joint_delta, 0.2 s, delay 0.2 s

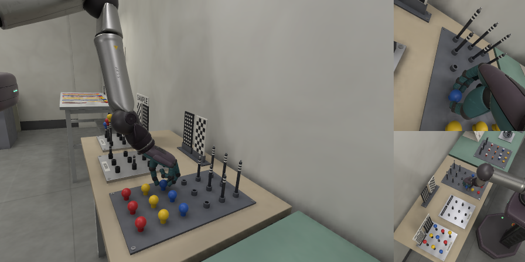R joints -27 72 -23 108 -3 -30 38, 526 22 858, 0 0 -100, 98 -18 0, 24, tips 15 27 125, 24 65 126, 6 66 125, -10 40 66, -22 39 60. Torso joints 864. Base. Camera 369 -553 1208, 40 87 -27, 91 -40 8

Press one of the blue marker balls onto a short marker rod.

R500501500500500499500481t503526491i498489496m499488495r500500495l501500496 B500500500
